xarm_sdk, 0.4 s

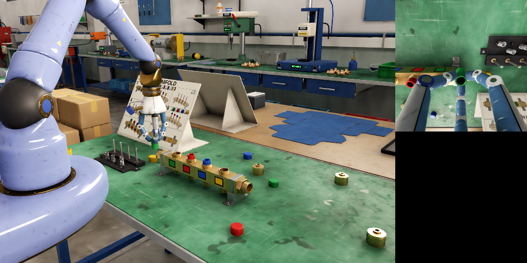R 505 141 131, 0 0 -100, 51 86 0, 18, tips 0 -17 146, 15 9 146, -15 8 146. Base. Camera -203 -758 506, 68 67 -30, 69 -72 -3
arm.set_servo_cartesian([504.9, 141.5, 131.0, 180.0, -0.3, 149.5])
arm.set_gripper_position(110)
arm.move_thumb(0.0, -17.4, 145.8)
arm.move_index(14.6, 8.7, 145.9)
arm.move_middle(-14.9, 8.4, 145.7)
base.move(0.0, 0.0, 0.0)

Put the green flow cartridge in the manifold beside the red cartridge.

arm.set_servo_cartesian([538.2, 81.8, 138.1, 180.1, -0.1, 149.4])
arm.set_gripper_position(19)
arm.move_thumb(0.0, -9.4, 141.9)
arm.move_index(4.7, 2.6, 140.1)
arm.move_middle(-5.7, 3.3, 140.8)
base.move(-0.1, 0.1, 0.0)
